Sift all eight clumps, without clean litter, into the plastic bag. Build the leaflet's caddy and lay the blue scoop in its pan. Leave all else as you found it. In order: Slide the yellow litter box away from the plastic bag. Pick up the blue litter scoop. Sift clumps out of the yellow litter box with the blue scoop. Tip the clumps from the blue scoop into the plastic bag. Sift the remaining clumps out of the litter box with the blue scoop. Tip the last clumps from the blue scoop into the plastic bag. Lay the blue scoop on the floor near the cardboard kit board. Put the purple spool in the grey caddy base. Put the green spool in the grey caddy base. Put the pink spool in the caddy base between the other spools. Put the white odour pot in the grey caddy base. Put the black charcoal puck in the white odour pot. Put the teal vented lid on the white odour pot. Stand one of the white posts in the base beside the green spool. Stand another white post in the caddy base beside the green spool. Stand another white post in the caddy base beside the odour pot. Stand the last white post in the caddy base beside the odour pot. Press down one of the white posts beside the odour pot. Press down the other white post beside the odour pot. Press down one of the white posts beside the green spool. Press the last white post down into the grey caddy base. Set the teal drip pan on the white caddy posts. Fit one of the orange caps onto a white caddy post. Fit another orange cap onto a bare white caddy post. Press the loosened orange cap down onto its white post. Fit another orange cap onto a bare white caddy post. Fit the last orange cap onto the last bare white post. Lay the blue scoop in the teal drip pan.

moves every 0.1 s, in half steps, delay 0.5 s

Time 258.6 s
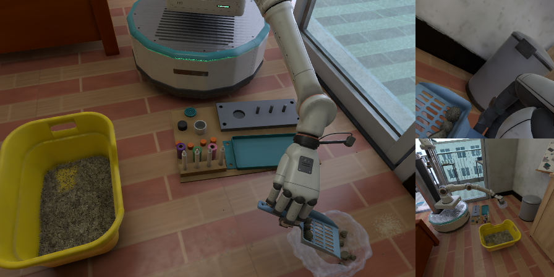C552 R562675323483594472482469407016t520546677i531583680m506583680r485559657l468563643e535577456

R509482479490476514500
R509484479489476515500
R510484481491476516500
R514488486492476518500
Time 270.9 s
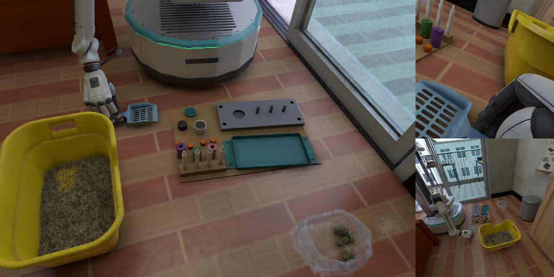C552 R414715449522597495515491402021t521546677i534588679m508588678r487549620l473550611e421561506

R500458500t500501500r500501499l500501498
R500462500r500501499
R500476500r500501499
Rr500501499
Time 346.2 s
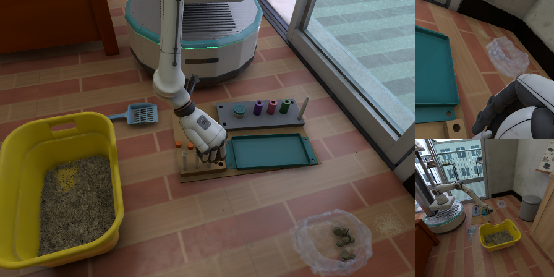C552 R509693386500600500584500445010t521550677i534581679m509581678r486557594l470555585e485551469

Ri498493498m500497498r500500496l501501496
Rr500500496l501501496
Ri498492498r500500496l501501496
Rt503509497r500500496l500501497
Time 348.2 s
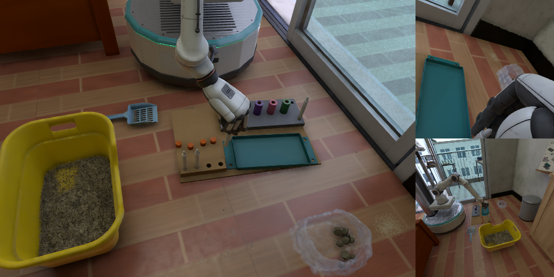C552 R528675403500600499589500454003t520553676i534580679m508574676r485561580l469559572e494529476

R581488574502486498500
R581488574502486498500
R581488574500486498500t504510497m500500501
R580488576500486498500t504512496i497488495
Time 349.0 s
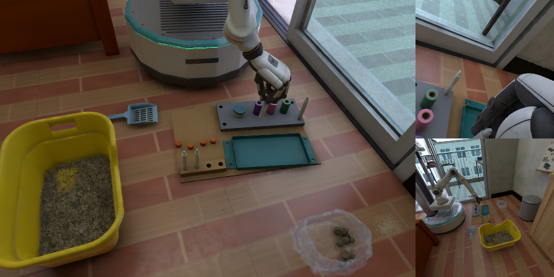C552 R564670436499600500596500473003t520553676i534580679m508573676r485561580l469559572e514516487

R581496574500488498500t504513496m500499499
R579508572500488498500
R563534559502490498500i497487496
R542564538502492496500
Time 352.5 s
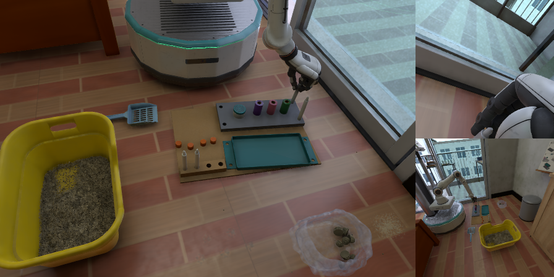C552 R603688470508600506600493494003t521553676i535580679m509575677r485561580l469559572e543530492

R492512500
R496510498
R500510498
hold
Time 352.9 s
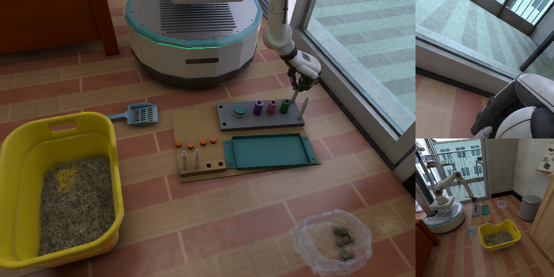C552 R603689471508600506600493494003t521554676i535580679m509575677r485561580l469559572e543531492

R498510506
hold
hold
hold
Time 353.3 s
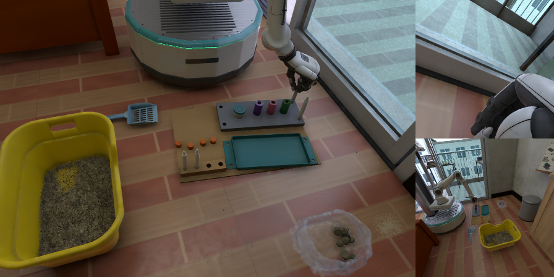C552 R603689470508599506600492494003t521553676i535580679m509574677r485561580l469559572e543531491

R498504504t503506498i498493498
R498502504t500501500i500499500
Rt500499500i500501500m500501500
R498498502t500498500i500502500m500502500
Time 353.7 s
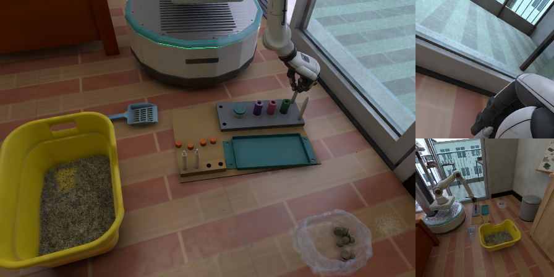C552 R603689471508600506600493494003t521553676i535580679m509574677r485561580l469559572e543531492

R498484502t500498500m500503500
R498464502t500497500i500502499m500504500
R496434498t501492500i500509499m500513500r500500504l501498503
R488420491500502500500t501492500i499510499m500513501r500499506l501496505
R461446468500506500500t501495500i499506500r501495507l501497508
R431482445500510502500t500498500i499501500r500498508l500499504
R415500432502512502500i499498500r500501505l501500503
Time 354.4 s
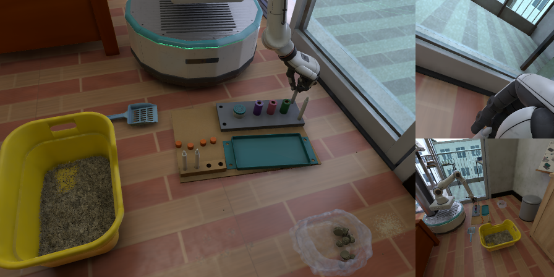C552 R603688471508600506600493494008t521551676i535583679m509576677r485561580l469559572e543530492

R415502430500512504500r500501505l501500502
R417504432500512504500l501500502
R417502432498512504500l500500503
R415502430498512504500r500499502
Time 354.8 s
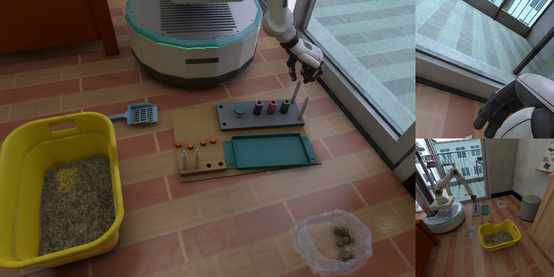C552 R597675466508600505599493491026t521543676i534592678m509590678r486557587l469556579e534519494

R415502430498512504500l500500502
R415502430500512504500l501500502
R415502432500512504500
R417502432498512504500
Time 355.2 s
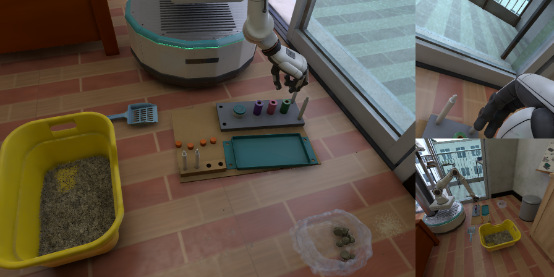C552 R581676453507600505598494483026t521543676i534590678m509590678r486558592l470556581e525520488

R419502432498514504500
R417500430498514504500
R417502430498512504500
R417502430498512504500
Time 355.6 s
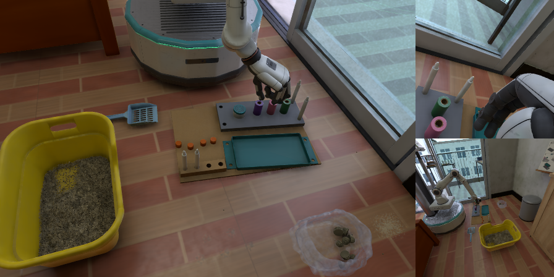C552 R560677436505600504596496473026t521543676i534590678m509590678r486557594l470556584e511522482

R417502432498512504500
R417500432498512504500
R417500432498512504500
R417502430498512504500
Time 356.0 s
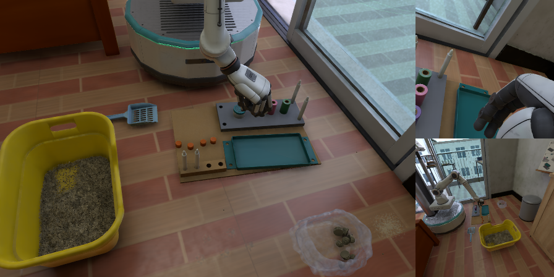C552 R544677423504600503594497465026t521543676i534590678m509590678r486557594l470556585e503525479

R417502430498512504500
R423502434498512502500
R429500441496512502500
R444500453496508504500
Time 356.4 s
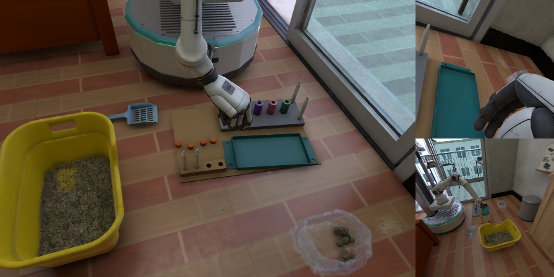C552 R525678408503600502590498457026t521543676i534590678m509590678r486557594l470556585e493530476

R463498470498506504500
R483498485
R496498496
hold
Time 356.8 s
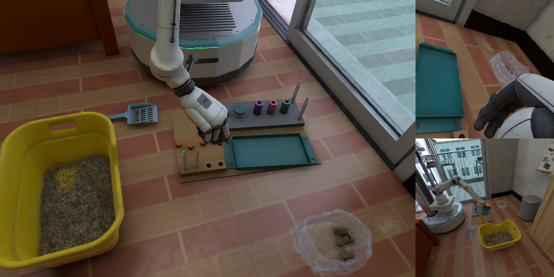C552 R505679391501600501585500448026t521543676i534590678m509590678r486557594l470556585e482539472

hold
hold
hold
R502500500
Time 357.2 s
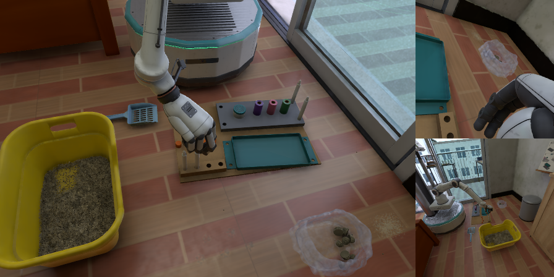C552 R498679386500600501583500445026t521543676i534590678m509590678r486557594l470556585e480542472

hold
R502498500
hold
hold
R496514498t500499500i500501500m500501500
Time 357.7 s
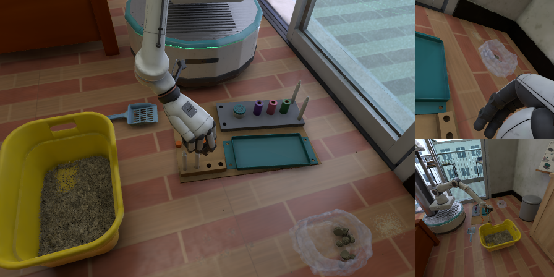C552 R498679386500600500583500445026t521543676i534590678m509590678r486557594l470556585e480542472

R492530494
R494544496
R498548498
R500544500
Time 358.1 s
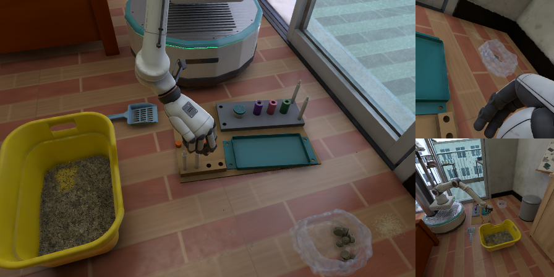C552 R499679385500600500583500445026t521543676i534590678m509590678r486557594l470556585e480542472

R500532500
R500516500
R500506500
hold
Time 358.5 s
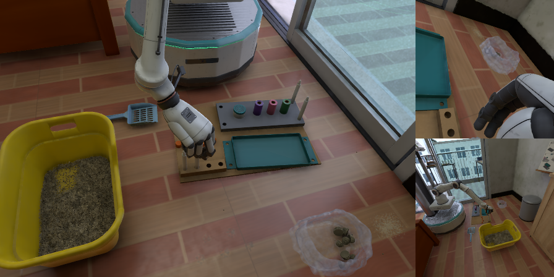C552 R498686385500600501583501445028t521542676i534591678m509591678r486557594l470556585e480550470

hold
Rt500502500i500497500m500497500
Rt500505500i500495500m500495500
Ri500494500m500495500
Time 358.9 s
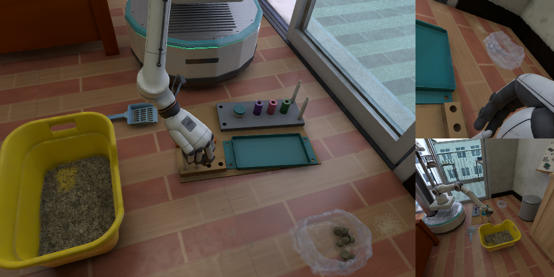C552 R498693385500600500583501445028t521542676i534591678m509591678r486557594l470556585e480554469

Rt500504500i500494500m500495500
Rt500504500i500494500m500495500
Ri500494500m500495500
Rt500504500i500494500m500495500
Rt500499500i500499500m500495500
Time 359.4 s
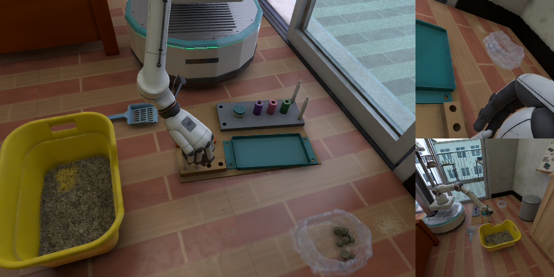C552 R498693385500600500583500445020t521546676i534586678m509587678r486557594l470556585e480554469

Rm500495500
Rm500495500
Rt500504499i499496499m500499499
Rt501508498i499494498m500499498r500500497l500500497
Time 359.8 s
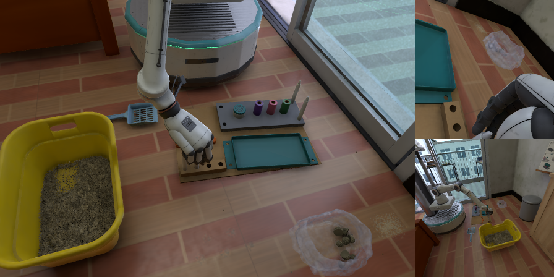C552 R498693384500600500583500445011t521549677i534580679m509581678r486557594l470556585e480554469

Rr500500496l501500496
Rt501508498m500498499r500500496
Rt502508498i499494498r500500496l501501496
Rt502509498m500498499r500500496
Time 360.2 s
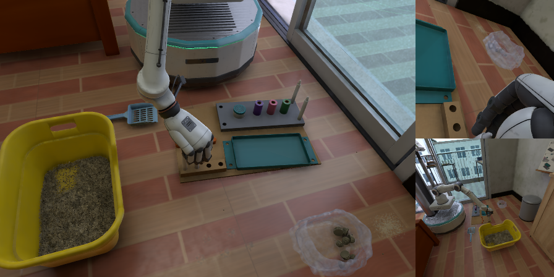C552 R498693385500600500583500445009t521548677i534580679m509575678r486557594l470556585e480554469

Rr500500496l501501497
Ri498493498r500501496l500501497
R500494500r500501496l500501497
R500478500
